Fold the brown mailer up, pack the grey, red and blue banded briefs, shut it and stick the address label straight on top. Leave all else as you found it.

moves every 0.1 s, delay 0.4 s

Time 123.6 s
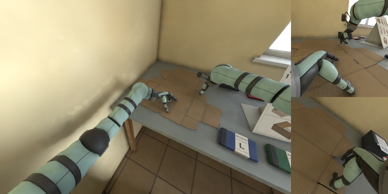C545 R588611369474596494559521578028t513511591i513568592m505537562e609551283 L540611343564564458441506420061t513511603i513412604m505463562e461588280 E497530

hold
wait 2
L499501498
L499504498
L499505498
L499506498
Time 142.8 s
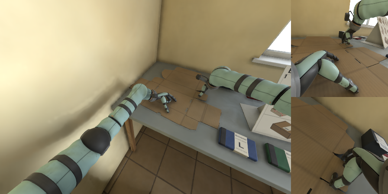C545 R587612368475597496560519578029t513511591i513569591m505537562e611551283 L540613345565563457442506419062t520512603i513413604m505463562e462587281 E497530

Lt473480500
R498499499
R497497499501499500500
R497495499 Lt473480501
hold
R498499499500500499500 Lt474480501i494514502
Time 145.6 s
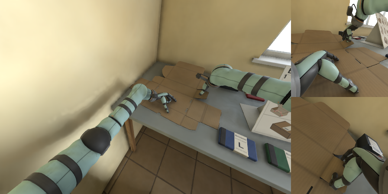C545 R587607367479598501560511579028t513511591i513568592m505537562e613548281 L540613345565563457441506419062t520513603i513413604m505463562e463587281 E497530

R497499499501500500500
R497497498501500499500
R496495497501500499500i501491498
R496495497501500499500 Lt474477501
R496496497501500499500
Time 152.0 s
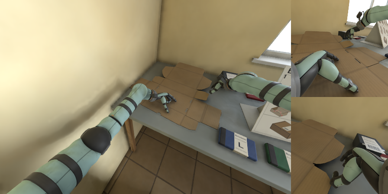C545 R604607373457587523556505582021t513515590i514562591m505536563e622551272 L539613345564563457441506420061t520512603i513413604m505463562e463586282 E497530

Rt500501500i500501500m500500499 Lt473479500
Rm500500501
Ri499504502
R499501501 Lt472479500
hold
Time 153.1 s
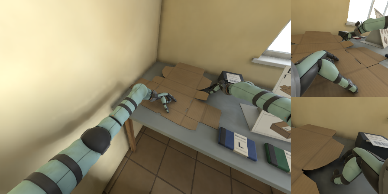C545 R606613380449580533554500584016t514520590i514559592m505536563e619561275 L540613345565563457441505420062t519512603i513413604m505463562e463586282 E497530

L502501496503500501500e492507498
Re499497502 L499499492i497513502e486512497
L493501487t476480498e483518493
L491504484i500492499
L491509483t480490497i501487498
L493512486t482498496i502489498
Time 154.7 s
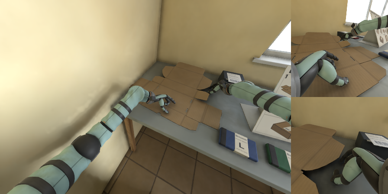C545 R606613379449580532554500584016t514520590i514559592m505536563e619559274 L536610338564565458441506420038t509488604i513411604m505463562e453594278 E497530

Lt490513496
Lt490509497
L499505497t492506498
Lt490502499
Lt490500499
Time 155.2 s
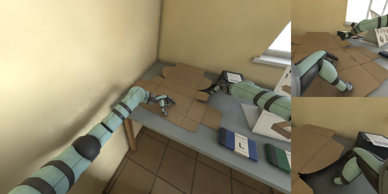C545 R606613379449580532554500584016t514520590i514559592m505536563e619559273 L536611337564565458441505419056t513506602i513411604m505463562e452595277 E497530

L499504497t489499500
Lt489498500
L499505497t489497500
L500506497t488496500
L500507497
L501507497t487496500
L501508498t486496499
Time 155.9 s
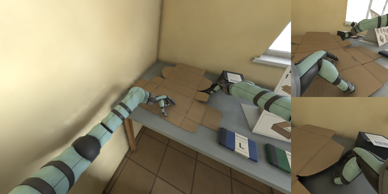C545 R606613379449580532554500584016t514520590i514559592m505536563e619559273 L536612337564565458441506420058t516507603i513411604m505463562e452595277 E497530

hold
Lt484496499
Lt483496498
R494500500501499502500 Lt482496498
R483503500504498506500 Lt481496498
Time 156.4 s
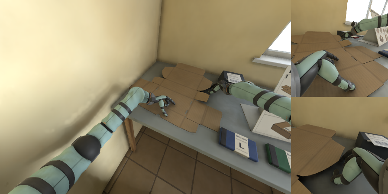C545 R606613379449580532554500584016t514520590i514559592m505536563e619559273 L536612337563564457441505420057t518506603i513411604m505463562e453595277 E497530

R476504504506498510500
R475502510507498512500 L501507497t481496499
R476500514508497513500 Lt479495498
R477500515508496512500
R478495511506495510500 Lt478495498
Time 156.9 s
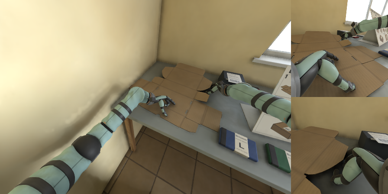C545 R601614380444575534552500585016t514520590i514559592m505536563e619561273 L536612337563564457441505420057t517507603i513411604m505463562e453595278 E497530

R477486505504492508500i500499499 Lt477495498
R479479500503489505500 Lt476495497
R483477494502487503500 Lt475495497
R485479489502485504500 Lt474496496
R484483486501485505500 Lt474496496
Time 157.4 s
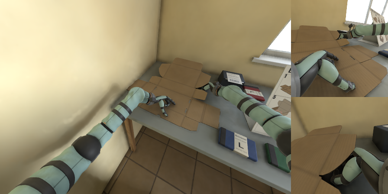C545 R588613386426556537545501589016t514520590i514559592m505536563e612574276 L536612337563564457441505419056t518506603i513411604m505463562e452595278 E497530

R484488483501485506500
R483490481501485506500
R484492479501487506500t502498501i500500501 L498508499t474495496
R484494476500491505500t503497501 Lt474496496i498501500
R485497478500495503500 L498507499t475497496i497501500
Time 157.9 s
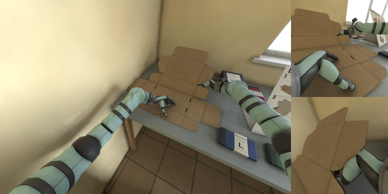C545 R580602381414547519521500598014t513521590i514559591m505536563e611577277 L536612337564564458441505419056t517505603i514411604m505463562e452595278 E497530

R487499484t504496501 Lt477497495
R489500488t504495501 Lt478498495
R489501489 Lt479498496i497501499
R489502489t504495502 Lt480498497i497502500
R488503489 Lt481497497i497503500
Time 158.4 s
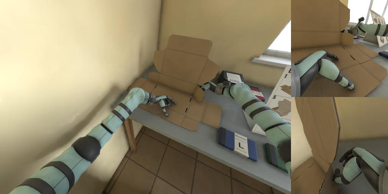C545 R573599369408539504504499600013t513522590i514559592m505536563e614580271 L536612337565564458442506419055t516505605i514411604m505463562e452596277 E497530

R486505489499501500500t505493502 Lt483495498i496502500
R485507489 Lt485494499i496502500
R483508490t505491503 Lt490492500i496502500
R482510491t506490503 Lt488490500i495499500
R482509493 L499507501t491490501
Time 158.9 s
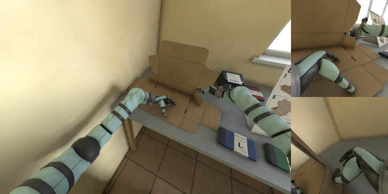C545 R570599363408539503503499600012t513523589i514559592m505536563e617581267 L536612337565564459442507419059t514511603i515417605m505463562e451596277 E497530

Rt507491503
L498507500t497490502i495493498
Rt508494504 Lt495491502i495492498
R486503499t509495503 Lt495493501i494491497
Lt495495500i494490497
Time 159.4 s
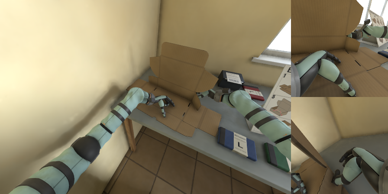C545 R568602359408539502502500600016t512519588i514559592m505536563e619582263 L535612337564565458441507420058t513515601i514425607m505463562e451596278 E497530

Rt510498503
hold
Rt510500502 L499507500t495495501
Rt510500501 Lt494495501
Rt511501501 Lt495495501
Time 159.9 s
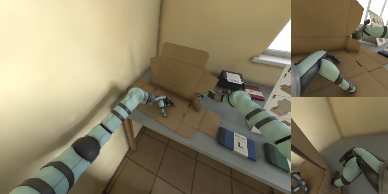C545 R568602359408539502502500600019t512516589i514559592m505536563e619582263 L535612337564565458440507420055t517510602i513421606m505463562e451596277 E497530

Lt493496500i495496498
Rt511501501 Lt492496500
Rt511501500 L498507500i495497499
L498508500
Rt511501500 Li495498499
Lt491497500i495499499
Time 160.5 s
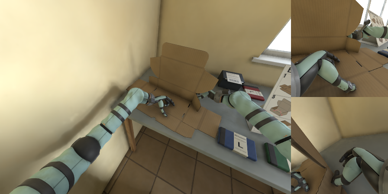C545 R568603358408539502502500600017t512518589i514559592m505536563e619583262 L535612337564565459441508420054t518508603i513420605m505463562e451596277 E497530

hold
Lt490497501i495500500
Rt511500501 Li495501500
Lt489496500
Rt512500501 Lt489496500i496502500
hold
Lt488496500i495501500
hold
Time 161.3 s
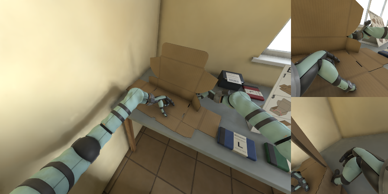C545 R568603358408539502502499600015t514520589i514559592m505536563e619583262 L535612337565564459441508420053t518508603i513421606m505463562e451596278 E497530

Lt487496500
L498508500i496500499
Rt512501500 Lt486496500i495499499
Lt486496499i495498498
hold
Rt511501500 L498508500t485495499
L498508500i496500500
Lt485495499
Lt484495499i496501500
L498508500i496499499
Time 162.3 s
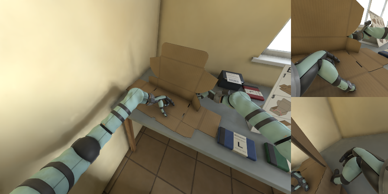C545 R568603358408539502502499600015t515520589i514559592m505536563e619583263 L535612337565564459441508419053t517508603i513421606m505463562e450596278 E497530

Rt510501501 Lt483495499
hold
Lt483495499i497500500
Lt482495499i497501500
hold
L497507500i497499499
Rt509501501 Lt481495498
L497508500i498500500
Li498501501
hold
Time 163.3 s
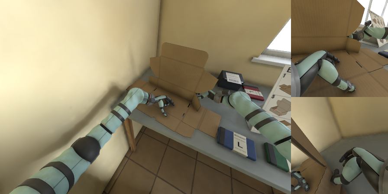C545 R568603359408539502502499600015t515520589i514559592m505536563e619583263 L535612338565564459442507419053t515508603i512421606m505463562e450596278 E497530

Lt480495497i498499499
Rt509502501
Li498497498
Rt508502500 Li499498499
hold
hold
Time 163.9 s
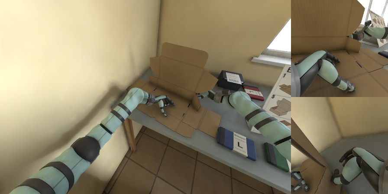C545 R568603359408539502502499600015t515520589i514559592m505536563e619583263 L535612337565564459442507419053t515508603i512421606m505463562e450596278 E497530

Lt481495497i499499500
Lt482495498i499500500
Rt508502501
Lt484496499i499501501
Li498502501
L497507500
Rt507502501 Lt486496499
hold
L497508500i497500499
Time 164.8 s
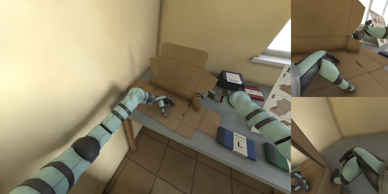C545 R568603359408539502502500600015t515520589i514559592m505536563e619583263 L535612337564564459442507419053t516508603i514421606m505463562e450596278 E497530

Rt507501501 Lt485495499i497499499
hold
Lt484495499
hold
L498507500i496500500
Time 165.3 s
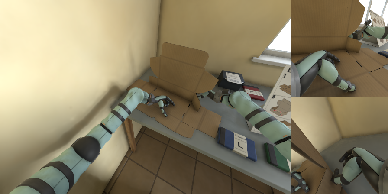C545 R568603359408539502502500600014t514521589i514559592m505536563e619583263 L535612337564564459441507419053t517508603i514421606m505463562e450596278 E497530

Rt508500501 Lt483495499
hold
Lt483495499i496499499
Li496498499
Rt508499502 Lt483495498
Lt482495498
Li496497498
Lt482495498
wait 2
Rt508499502 Lt482495498
Li496498500
L497507500i496499500
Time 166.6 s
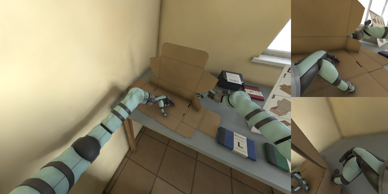C545 R568603359408538502502500600015t514520590i514559592m505536563e619583263 L535612337564564458441507419054t516508603i513421605m505463562e451596278 E497530

Rt508499502 Lt481495499i496500500
hold
hold
Rt508499501
Lt481494498i497498499
hold
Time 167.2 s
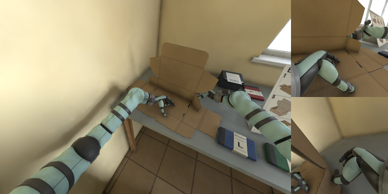C545 R568603359408538502502500600015t514520591i514559592m505536563e619583263 L535612337564564459441507419054t515508603i513421606m505463562e451596278 E497530

Rt508500501
Lt480494497
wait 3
Li498499500
hold
R488499506 Lt482494498
R493494519499504499500 Li498498499
R501492530499505499500t508501500 L497507501t484495499
R513496532500506498500t504501500 Lt484496499i498498499
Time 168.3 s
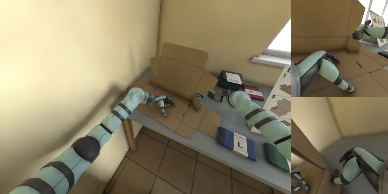C545 R568603359408539502502500600016t514519591i514559592m505536563e619583263 L535612337564564459442506419054t515508603i513421606m505463562e450596278 E497530

R523502527500507495500 L499505499t484496499i499499500
R528506518498511490500t498500500 L499505498t484497499i499500500
R530506508497515485500t497500499 L499506499t482496499
R532502497495516481500t496500499 L500507499i501500500
R533500489494515478500 L500507498
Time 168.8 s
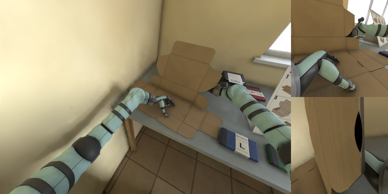C545 R574601371409541507507500600015t521520591i514559592m505536563e613581272 L537612337564564458442506419054t518507604i512420605m505463562e453596277 E497530

R533497486493514477500t496500500 Lt481496498
R532494486491513476500
R529490486490512474500t497500500 Lt480495498i500501500
R523485484490511474500t499498500i500501500 Lt480495499
R510481480493508480500
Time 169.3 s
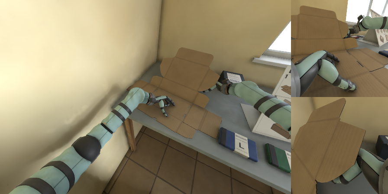C545 R592603371434571524534500594015t516520591i514559592m505536563e624563266 L536612337564564458441505419054t518508603i513419606m505463562e453595277 E497530

R497479476496505487500t500497500i500503500 L500507498i500502501
R487480473498503493500 L500507498i500503501
R482480472499501496500t499498500i499503500 Li500502500
R480481472499501498500 Lt479495498
R479481472499501498500t500497500i500502500
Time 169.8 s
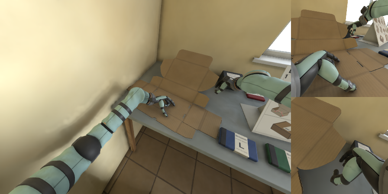C545 R602596361470593522549495587017t514518591i514560592m505537563e628547261 L536612337564564457441505419054t518508603i513420606m505463562e453595277 E497530

R479481473t500498500 Li499502501
R480481473499500499500t500497500i500503500 Lt478495498
R480481472499501498500
R483484477 Li499501500
R490491488 Li499500499
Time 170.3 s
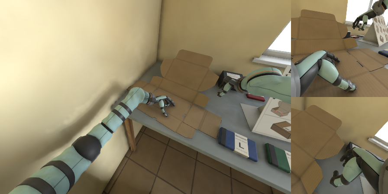C545 R593587347476594523551492585022t513516591i514563592m505537563e631540254 L536612337564564457441505419053t518508603i513420606m505463562e453595278 E497530

Li499499499
Lt478495497
hold
Lt477495497i499500500
Lt478495498
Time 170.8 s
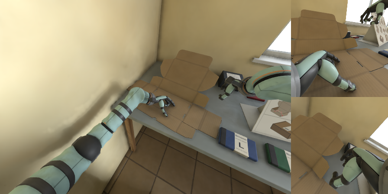C545 R586580336478595523552491585025t513513591i514566592m505537563e632534248 L536612337564564457441505419053t518507603i513421606m505463562e453595278 E497530

R499497500 Lt480495498i500501500
hold
Lt481496498
Li500502501
Lt482496499
hold
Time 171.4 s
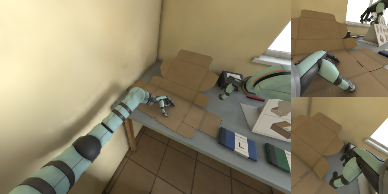C545 R586580336478595523552492585025t513513591i514566592m505537563e632534248 L536612337564564457441505419054t518508603i513421606m505463562e453595278 E497530

Lt483496499i499500500
Lt484496499
Lt483496499i499499499
L500507498t482495499
Lt481495499i498499499
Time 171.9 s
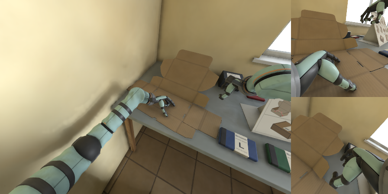C545 R586579336478595523552492585025t513513591i514566592m505537563e632534248 L536612337564564458441505419053t519508603i514421606m505463562e453595278 E497530

Li498500500
Lt480495499i498499500
Li498500500
Lt480495499
hold
Lt479495498
hold
Lt479495498
Lt478495498
hold
Lt478495498
Lt477495498i499501500
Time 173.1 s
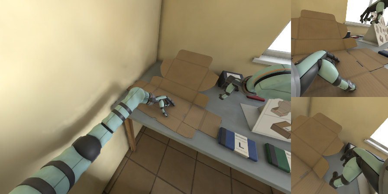C545 R586579336478595523552492585025t513513591i514566592m505537563e632534248 L536612337564564457441505420053t518507603i513420606m505463562e453595278 E497530

hold
hold
Lt476494497
hold
Lt475494497
hold
hold
L499507499
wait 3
Li500501501
hold
Li500501500
hold
Li500499499
hold
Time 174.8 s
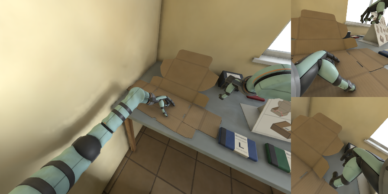C545 R586579336478595523552492585025t513513591i514566592m505537563e632534248 L536612337564564457441505419053t517507603i513420606m505463562e453595278 E497530

Li500498500
Li500497500
Li500493499
Li500493499
hold
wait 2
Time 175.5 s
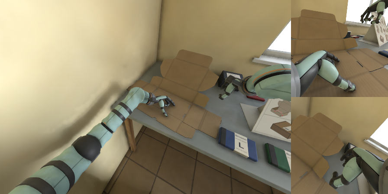C545 R586579336478595523552492585025t513513591i514566592m505537563e632534248 L536612337564564457441504419054t517507603i513418606m505463562e453595278 E497530

L499507498t477495497
Lt479495497
Lt481496497
Lt478496497
Lt479496497
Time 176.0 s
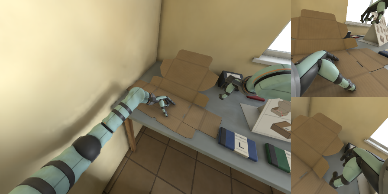C545 R586580336478595523552492585025t513513591i514566592m505537563e632534248 L536612337564564457441504419057t517508604i513413604m505463562e453595278 E497530

Lt479496497
Lt481496498
L499507499t482496498
Lt483497498
Lt483497498
Lt484497498
L499507498t485497499i500498499
Lt486497499
Lt487497499i500497499
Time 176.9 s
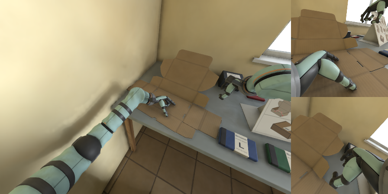C545 R586579335478595523552492585025t513513591i514566592m505537563e632534248 L536613337564564457441505419057t520508604i513413604m505463562e453595278 E497530

Lt488498499
L500507497t489498499
Li499497499
Li498498499
L501507497
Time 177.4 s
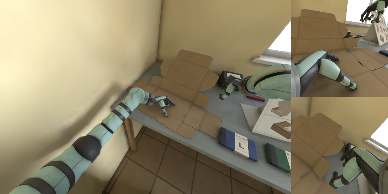C545 R586579335478595523552492585025t513513591i514566592m505537563e632534248 L536613337564564457441505419058t522508603i514412604m505463562e453595277 E497530

hold
Li498500500
hold
Li497501500
hold
hold
Li497501500
hold
Li497502500
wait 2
R499499501 L500507498i497503501 B499499500
R497499502 L498507500 B498498500
